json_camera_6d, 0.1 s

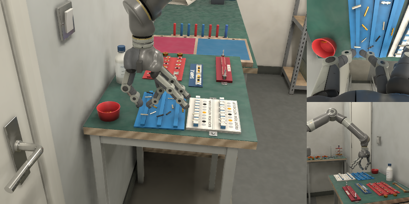R -27 -4 973, 1 87 49, 99 7 -14, 8, tips 0 -17 176, 30 125 157, 0 14 178, -30 124 157. Base. Camera 536, -1 -87 -49
{"arm": {"position": [-0.027, -0.004, 0.973], "rotation": [0.160, -0.481, 0.862, 0.987, 0.072, -0.143], "gripper": 0.008, "thumb": [0.000, -0.017, 0.176], "index": [0.030, 0.125, 0.157], "middle": [0.000, 0.014, 0.178], "ring": [-0.030, 0.124, 0.157]}, "base": [0.000, 0.000, 0.000]}

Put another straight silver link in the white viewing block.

{"arm": {"position": [-0.026, 0.003, 0.976], "rotation": [0.159, -0.481, 0.862, 0.987, 0.073, -0.142], "gripper": 0.008, "thumb": [0.000, -0.017, 0.176], "index": [0.030, 0.125, 0.157], "middle": [0.000, 0.014, 0.178], "ring": [-0.030, 0.124, 0.157]}, "base": [0.000, 0.000, -0.001]}
